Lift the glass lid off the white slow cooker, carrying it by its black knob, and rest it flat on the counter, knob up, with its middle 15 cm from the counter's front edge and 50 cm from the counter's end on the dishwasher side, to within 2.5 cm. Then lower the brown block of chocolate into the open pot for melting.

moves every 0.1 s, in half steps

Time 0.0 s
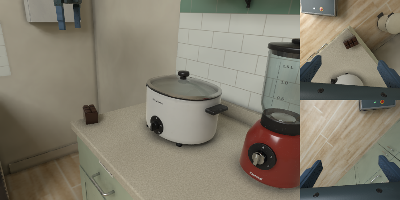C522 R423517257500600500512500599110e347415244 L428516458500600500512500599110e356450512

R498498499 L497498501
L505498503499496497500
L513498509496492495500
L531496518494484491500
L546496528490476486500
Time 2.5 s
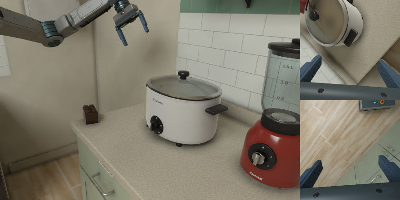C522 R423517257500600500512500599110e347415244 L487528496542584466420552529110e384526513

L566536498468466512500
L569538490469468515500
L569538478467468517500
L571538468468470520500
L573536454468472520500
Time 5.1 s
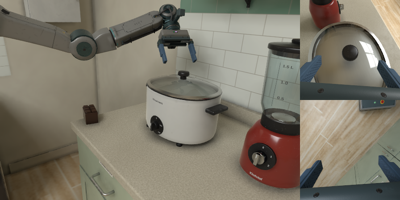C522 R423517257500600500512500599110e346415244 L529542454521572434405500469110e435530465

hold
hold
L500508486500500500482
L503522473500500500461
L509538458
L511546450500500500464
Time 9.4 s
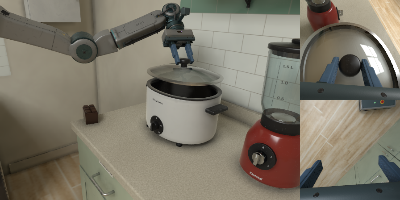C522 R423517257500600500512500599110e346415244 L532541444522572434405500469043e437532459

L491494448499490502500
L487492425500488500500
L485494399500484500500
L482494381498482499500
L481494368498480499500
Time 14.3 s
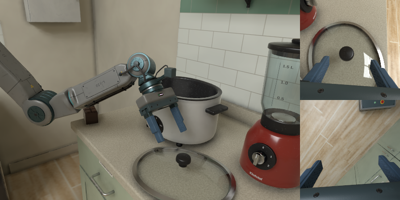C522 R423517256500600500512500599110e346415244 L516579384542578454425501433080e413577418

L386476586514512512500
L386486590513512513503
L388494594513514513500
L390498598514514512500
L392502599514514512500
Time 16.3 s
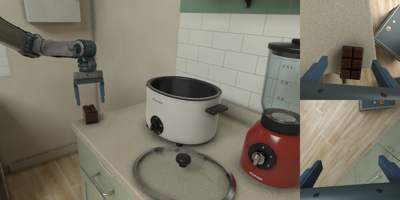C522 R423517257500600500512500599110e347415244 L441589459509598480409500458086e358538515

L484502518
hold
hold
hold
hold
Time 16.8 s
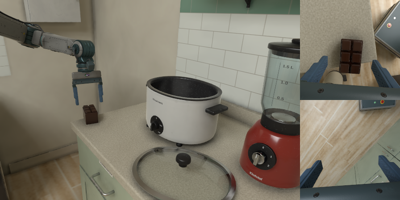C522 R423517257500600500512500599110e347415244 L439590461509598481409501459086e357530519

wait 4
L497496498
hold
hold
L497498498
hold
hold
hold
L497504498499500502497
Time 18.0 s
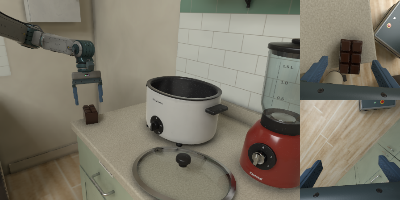C522 R423517257500600500512500599110e347415244 L439590460509598481409501459086e357531518

L498514496
L497528493
L498536492502498501500
L498538492502498501492
L500536493502498501491
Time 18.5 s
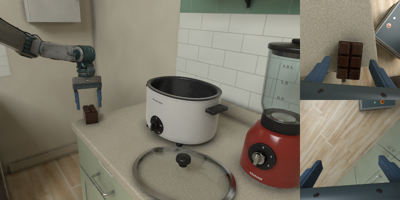C522 R423517257500600500512500599110e347415244 L439596459508598481409499459075e356543514

L499530494
L499524494501500498500
hold
L498506499
L498500499500500500500
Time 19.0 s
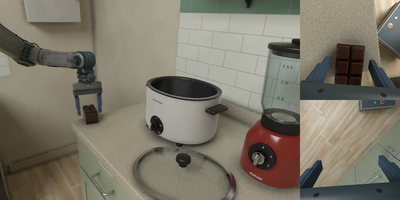C522 R423517257500600500512500599110e347415244 L440601459508598481409500459074e354550510

L498498499500500500460
L498498499500500500460
L498498499500500500460
hold
hold
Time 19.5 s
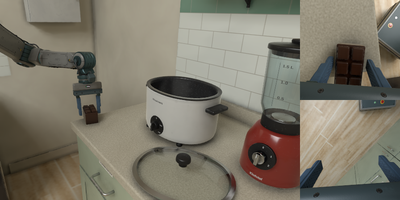C522 R423517257500600500512500599110e347415244 L440601458508598481409500459053e354551509

L497496501500500500460
L497494501500500500490
L497484501500500500490
L498472499500500500490
L498454499
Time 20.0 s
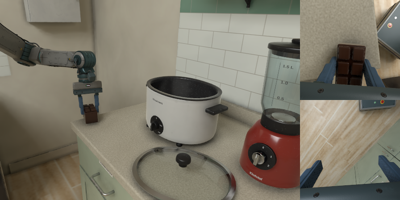C522 R423517257500600500512500599110e347415244 L440599459508598481409499459049e355549510

L498444499
L498442499
L497452501
L497468501
hold
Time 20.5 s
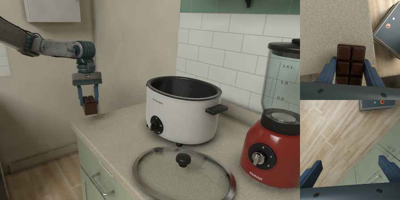C522 R423517257500600500512500599110e347415244 L440590459508598481409499459049e358539515

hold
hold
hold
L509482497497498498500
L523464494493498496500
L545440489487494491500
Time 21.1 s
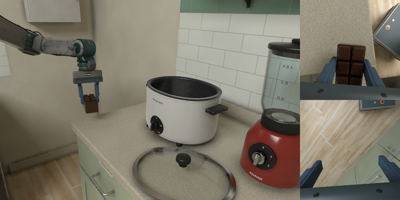C522 R423517257500600500512500599110e347415244 L441588458509598480409499458049e359538515

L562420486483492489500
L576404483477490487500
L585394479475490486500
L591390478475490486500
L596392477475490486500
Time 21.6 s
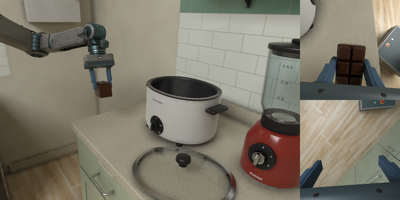C522 R423517257500600500512500599110e347415244 L457569455518592466412500452049e368541512

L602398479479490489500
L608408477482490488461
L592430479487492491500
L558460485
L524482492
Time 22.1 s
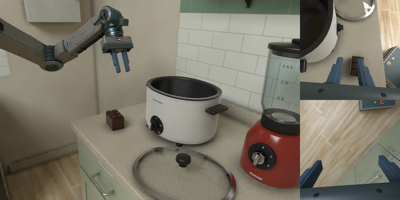C522 R424517257500600500512500599110e347415244 L477553452527586457415500447016e388552498

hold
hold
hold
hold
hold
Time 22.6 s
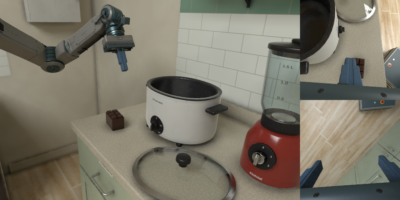C522 R423517257500600500512500599110e346415244 L478552451527586457415500447000e389553497

L494514498500500500540
L486534500500502500540
L475562502500502500540
L465586503502504501540
L459608504502504501540
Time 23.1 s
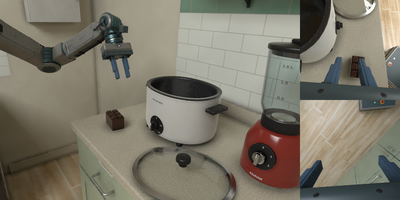C522 R423517257500600500512500599110e346415244 L476559451527586456415500447032e383554500

L457620503502506501540
L457618503502506501522
L460610503500504500505
L467586502500504500500
L475564502
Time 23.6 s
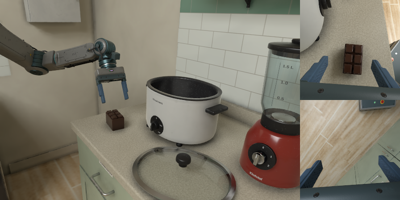C522 R423517257500600500512500599110e347415244 L467585452525586456413500451085e369558502

L484536502
hold
hold
hold
hold
hold
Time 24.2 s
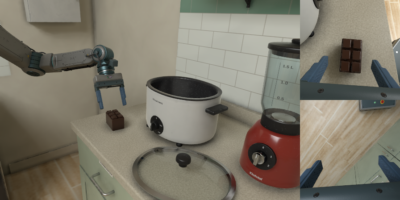C522 R423517257500600500512500599110e347415244 L466590452524586456413500451085e367559502

L498512492502500501497
L500528486502500501492
L505546477
L509556472501498498489
L509552472
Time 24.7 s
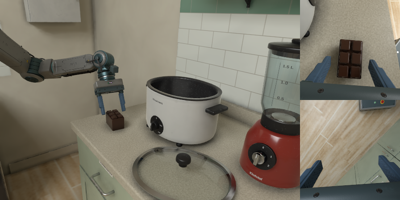C522 R423517257500600500512500599110e347415244 L467596449524587457413500451074e367566495

L507540478
L504522486500500500500
hold
L498502499
L497500501500500500460
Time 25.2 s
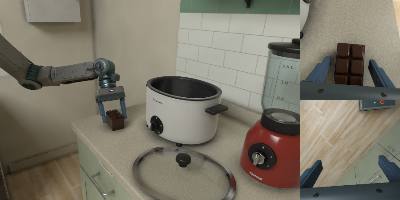C522 R423517257500600500512500599110e347415244 L468602446524587457413500451074e368572490

L497498501500500500460
L498498499500500500460
hold
L498498499500500500460
L497496501500500500460
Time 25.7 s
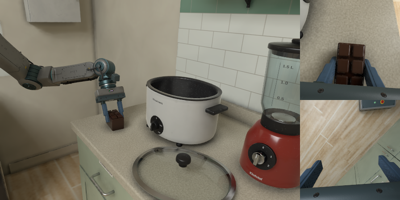C522 R423517257500600500512500599110e347415244 L468602446524587457413500451049e368572490

L497496501500500500490
L497486501500500500490
L498472499500500500490
L498452499
L498442499
L497442501
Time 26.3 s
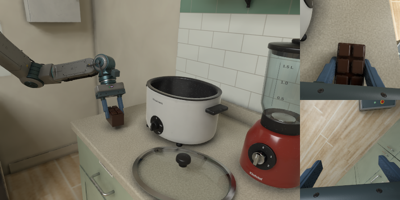C522 R423517257500600500512500599110e347415244 L468596446524587457413500451049e369569492

L497452501
L497468501
hold
hold
hold
hold
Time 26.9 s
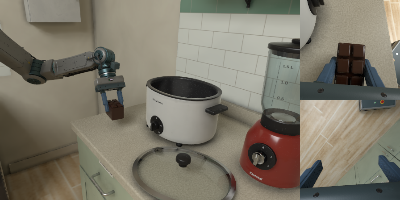C522 R423517257500600500512500599110e347415244 L468591447524587457413500451049e370566494

L504478498498498499500
L511456498497496498500
L521424497495494497500
L529400495494492494500
L538378494493490493500
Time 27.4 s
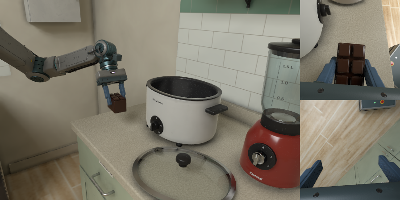C522 R423517257500600500512500599110e347415244 L470583446526586456414500449049e374563496

L544368491490488493500
L553364489490488493500
L564368489492488495500
L581380489493486496500
L598396485497486498500
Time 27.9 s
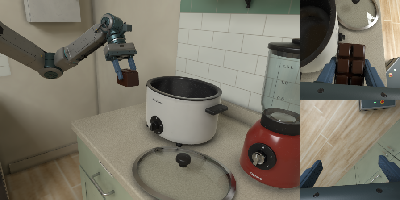C522 R423517257500600500512500599110e347415244 L483555445534581453419500441049e391559492

L614418484501488498500
L625438481503488499500
L627460481505490503500
L625478481507490504500
L619492482507492504500
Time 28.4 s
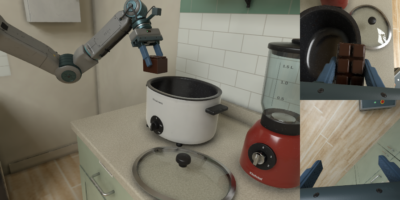C522 R423517257500600500512500599110e346415244 L509543442536583457424499435049e419555469

L611502484508494503500
L604516484508494503500
L597530487507494504500
L586558489505494503500
L575584492505496503500
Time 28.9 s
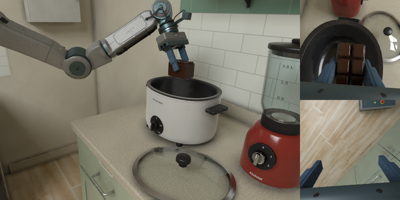C522 R423517257500600500512500599110e346415244 L531548439535586462427499432049e433545452

L551612495504496501500
L530628498
L510638499
L502636501
L496618502
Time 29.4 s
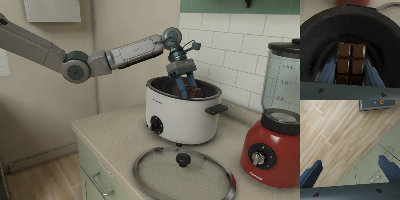C522 R423517257500600500512500599110e346415244 L539570438535586464428500431049e433549448

L494594501
L494566501
L496546499500500500523
L496526499
hold
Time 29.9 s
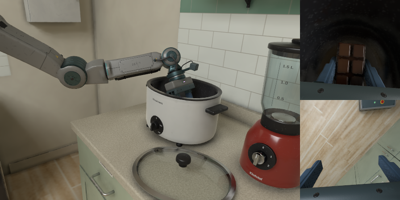C522 R423517257500600500512500599110e346415244 L539588438535586464428500430049e430553447

hold
hold
hold
L499498502
hold
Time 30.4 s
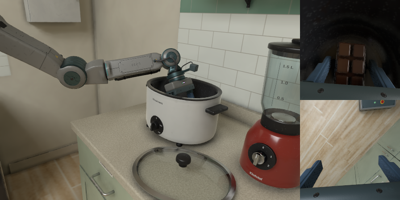C522 R423517257500600500512500599110e346415244 L539589438535586464428500431072e430553447

hold
hold
L497478501
L497458501
L496426502
